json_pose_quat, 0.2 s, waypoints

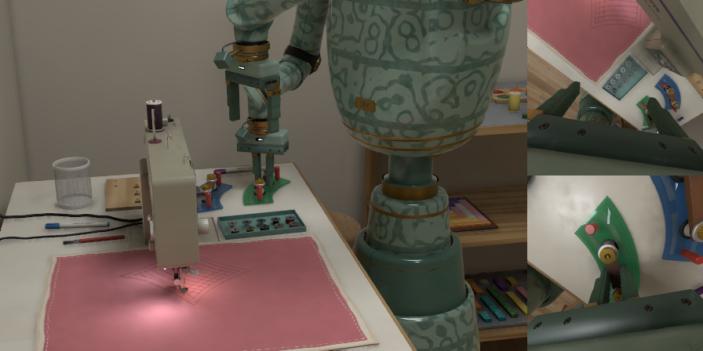R 219 -254 28, -1 0 -100, 55 -84 0, 17. L 409 -43 252, 0 0 -100, 0 -100 0, 110. Base. Camera 1397 1222 696, -59 -74 -33, -78 63 -2
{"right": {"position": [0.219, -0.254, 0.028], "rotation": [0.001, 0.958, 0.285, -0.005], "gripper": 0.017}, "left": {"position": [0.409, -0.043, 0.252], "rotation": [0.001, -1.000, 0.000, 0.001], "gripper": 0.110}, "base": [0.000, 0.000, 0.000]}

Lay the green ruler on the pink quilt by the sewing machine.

{"right": {"position": [0.227, -0.241, 0.079], "rotation": [0.001, 0.958, 0.285, -0.004], "gripper": 0.011}, "left": {"position": [0.410, -0.044, 0.252], "rotation": [0.000, -1.000, 0.000, 0.000]}}
